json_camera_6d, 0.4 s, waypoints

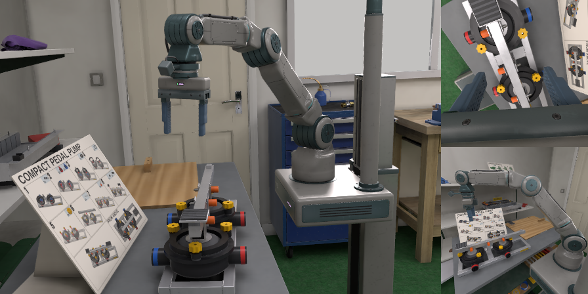R -83 -41 1068, -1 98 21, -96 -7 28, 75. Base. Camera 1399, -4 -97 -22
{"arm": {"position": [-0.083, -0.041, 1.068], "rotation": [-0.289, 0.201, -0.936, -0.957, -0.072, 0.280], "gripper": 0.075}, "base": [0.000, 0.000, 0.000]}

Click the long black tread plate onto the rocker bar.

{"arm": {"position": [-0.121, -0.093, 1.206], "rotation": [-0.496, 0.156, -0.854, -0.866, -0.151, 0.476], "gripper": 0.075}, "base": [0.000, 0.000, 0.000]}
